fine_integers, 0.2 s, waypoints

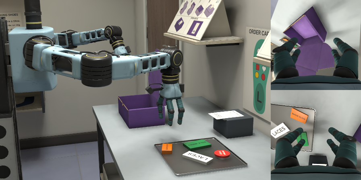R 522 -319 900, -1 1 -100, -11 99 1, 64, tips 19 -40 131, 19 40 131, -19 40 131, -19 -40 131. L 475 156 979, 22 -48 -85, 56 78 -29, 91, tips 19 53 131, 19 -54 131, -19 -54 131, -19 55 131. Base. Camera 120 -1535 1326, 22 95 -24, 97 -23 -3
52236,-31946,90030,1697,-31316,-154,6445,1859,-4042,13119,1857,4023,13137,-1857,4028,13138,-1857,-3991,13132,47496,15589,97919,7463,26167,-5833,9112,1858,5306,13088,1857,-5426,13115,-1857,-5361,13107,-1857,5485,13132,0,0,0

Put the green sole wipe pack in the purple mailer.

58705,-36868,87851,2110,-31316,-29,6317,1859,-4142,13119,1857,4123,13137,-1857,4128,13138,-1857,-4191,13132,48744,16519,100562,9785,23517,-7640,8120,1858,4706,13088,1857,-4926,13115,-1857,-4861,13107,-1857,5085,13132,-2,-2,-2
